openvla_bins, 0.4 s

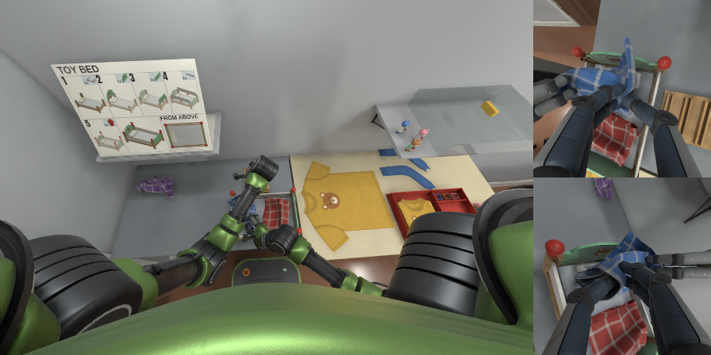R -80 175 803, -54 -40 74, 22 -92 -33, 0, tips 0 -7 146, 12 4 148, -12 5 148. L -90 81 849, -32 72 62, -17 -68 71, 0, tips 0 6 145, 12 -5 148, -12 -6 148. Base. Camera 975, 0 -47 -88

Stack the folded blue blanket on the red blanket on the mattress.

149 130 134 124 126 136 0 128 128 128 128 128 128 128 128 128 150 130 134 125 113 135 0 128 128 128 128 128 128 128 128 128 128 128 128
